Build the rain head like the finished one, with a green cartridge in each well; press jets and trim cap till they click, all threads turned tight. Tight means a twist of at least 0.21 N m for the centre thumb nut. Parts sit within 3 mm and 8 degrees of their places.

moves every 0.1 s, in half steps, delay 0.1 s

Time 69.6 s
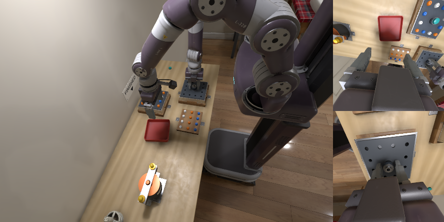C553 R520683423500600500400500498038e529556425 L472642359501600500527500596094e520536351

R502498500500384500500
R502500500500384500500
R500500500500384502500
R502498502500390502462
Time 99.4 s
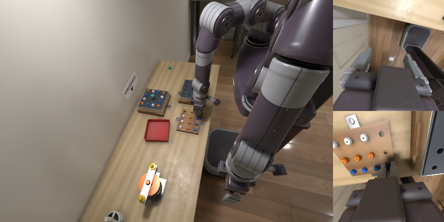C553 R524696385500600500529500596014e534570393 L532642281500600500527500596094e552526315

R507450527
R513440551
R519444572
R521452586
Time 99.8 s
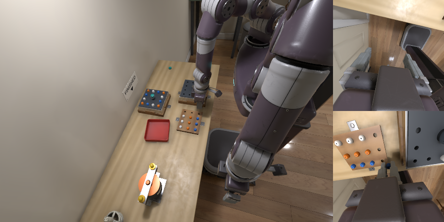C553 R526684394500600500529500596014e535558401 L532642281500600500527500596094e552526315

R524460591e493456566
R521468586e491466563 Le500502500
R516486570502502500500e488486551
R513506553e486506535
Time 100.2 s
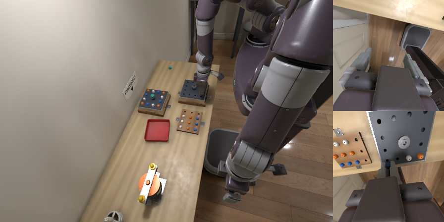C553 R530678412500600500529500596014e533551414 L532642282500600500527500596094e552526315

R507518529
R506522511
R503512504
hold
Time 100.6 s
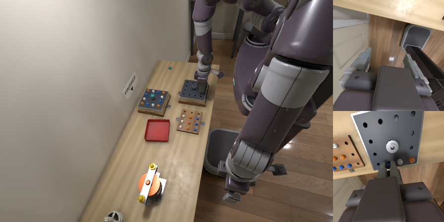C553 R531682415500600501530499595014e531554416 L532642281500600500527500596094e552526314

hold
hold
hold
R500500500
hold
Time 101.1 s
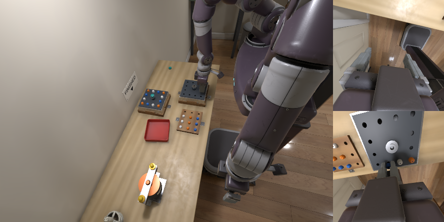C553 R531682416500600501530499595014e531555416 L532642281500600500527500596094e552526315

hold
hold
R502504502
R502510502498500500500
R502514500
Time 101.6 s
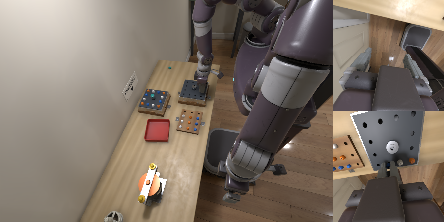C553 R531683416500600500530500595014e530556416 L532642281500600500527500596094e552526315

R502512500
R502506502
hold
hold
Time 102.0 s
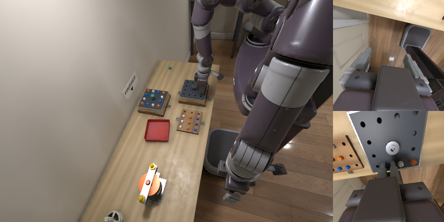C553 R531685416500600500530500595014e529558416 L532642281500600500527500596094e552526314

hold
R502500500500500500513
hold
R500498502
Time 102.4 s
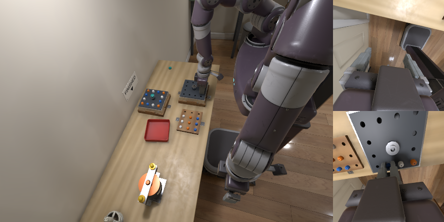C553 R531685415500600500530500595027e529558416 L532642281500600500527500596094e552526315

R500498502
R502496502
R502486502
R500474500
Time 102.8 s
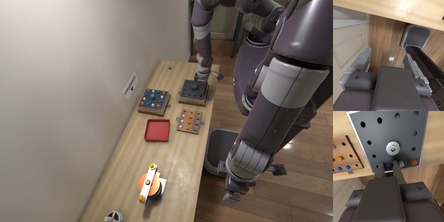C553 R531684415500600500530500595027e530556416 L532642281500600500527500596094e552526315

R497474492
R490484479
R476500453
R463514427
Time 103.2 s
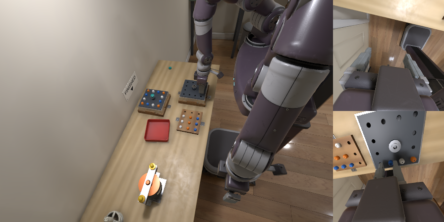C553 R529680412500600500530500595027e532553412 L532642282500600500527501596094e552526315

R455524414
R450528409
R449530407
R454532412498498500500
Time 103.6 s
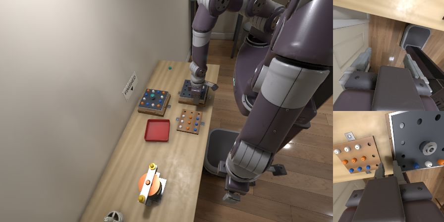C553 R519686393500600501530499595027e532562400 L532642281500600499527501596094e552526315

R463536429
R475540451
R488534476498500502500
R497528494
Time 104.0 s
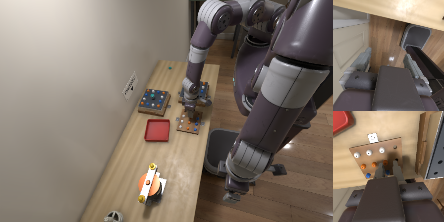C553 R512694379501600500529499596027e532572393 L532642281500600500527500596094e552526315

R502514502
hold
hold
R500500502500500500473
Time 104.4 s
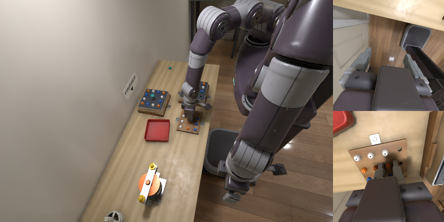C553 R512697379500600500529500596027e531574393 L532642281500600500527500596094e552526315

hold
R502500502
hold
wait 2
R502486502
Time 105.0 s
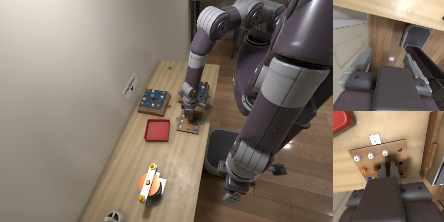C553 R511697379500600500529500596014e531574393 L532642281500600500527500596094e552526315

R503474504
R509468515
R520468531
R534462553
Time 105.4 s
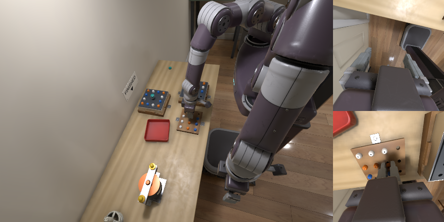C553 R513692381500600500529500596014e532567395 L532642281500600500527500596094e552526315

R545458575
R551458587500502500500
R551460587
R545470575
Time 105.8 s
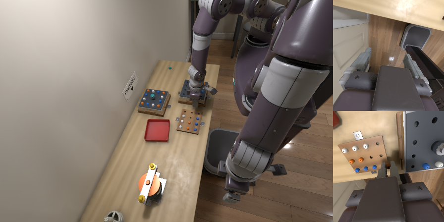C553 R522683397499600499530501595014e534555405 L532642282500600500527500596094e552526315

R537484559
R522502535
R509512517
R505512505
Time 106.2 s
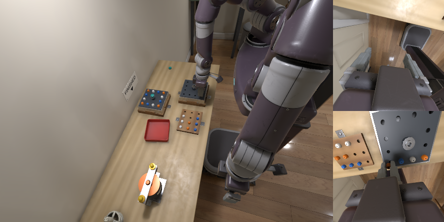C553 R528681407500600500530500595014e533554410 L532642281500600500527500596094e552526315

R502504502
hold
hold
hold
hold
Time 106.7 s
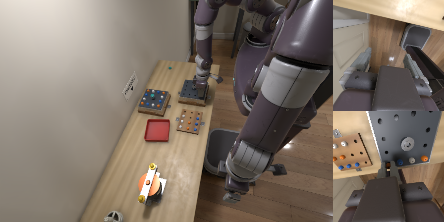C553 R529682407500600500530500595014e533555410 L532642281500600500527500596094e552526315

hold
R500504502
R500510502
R502512502
R502512502
hold
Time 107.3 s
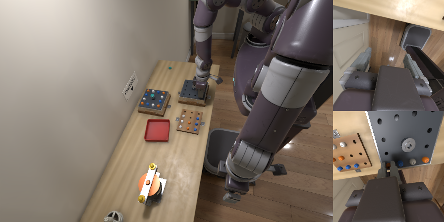C553 R529684408500600500530500595014e532557410 L532642281500600500527500596094e552526315

hold
hold
R500500500500500500513
hold
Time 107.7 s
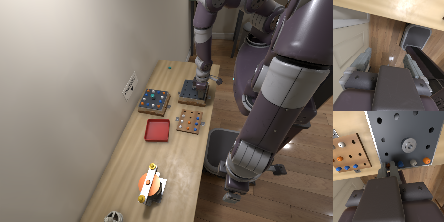C553 R529685408500600500530500595014e531558410 L532642281500600500527500596094e552526315

R502498502
hold
R502492502
R502478502
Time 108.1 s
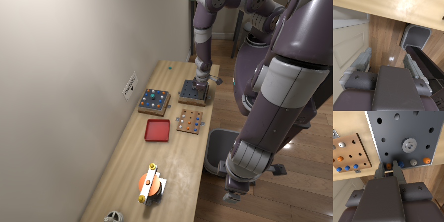C553 R528684407500600500530500595027e532557410 L532642281500600500527500596094e552526315

R499472494
R497476482
R491490461
R486510433
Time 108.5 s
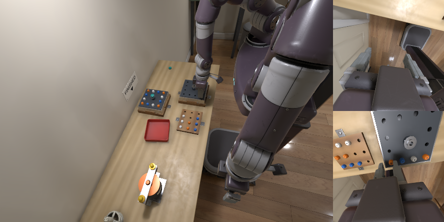C553 R527680403500600500530500595027e535553407 L532642282500600500527501596094e552526315

R481526414
R480532406
R481534412500498500500
R485534425
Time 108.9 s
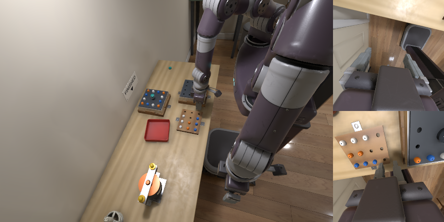C553 R523687384500600501529499596027e536561394 L532642281500600500527500596094e552526315

R489534445
R495534470
R498532488
R500528498
